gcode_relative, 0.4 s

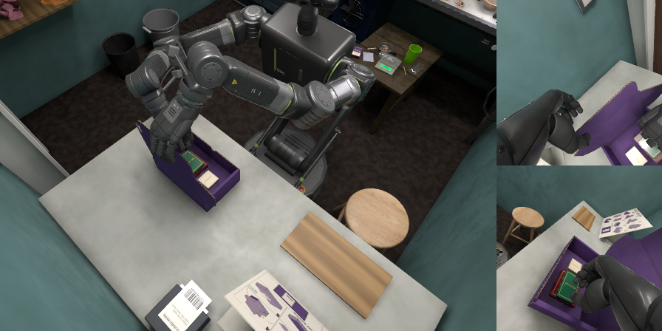R 562 -72 974, 0 0 -100, 3 100 0, 15, tips 15 32 124, 21 62 126, 4 62 125, -12 63 122, -27 65 109. L 657 48 1181, 0 0 -100, -99 16 0, 41, tips 15 -19 124, 21 -75 125, 4 -75 125, -13 -76 122, -28 -78 110. Base. Camera 865 449 1804, -39 -32 -86, -67 74 2

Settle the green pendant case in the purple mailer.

T1 G91 G1 X3.6 Y26.3 Z-42.9 A0.0 B0.0 C0.0 S15.3
T2 G91 G1 X-0.4 Y0.7 Z-52.5 A0.0 B0.0 C0.0 S26.6
T2 M100 (thumb) 1.1 -14.5 -2.5
T2 M100 (index) 0.0 7.4 -1.0
T2 M100 (middle) 0.0 4.3 -0.4
T2 M100 (ring) 0.0 1.4 0.0
T2 M100 (little) 0.1 1.8 0.0
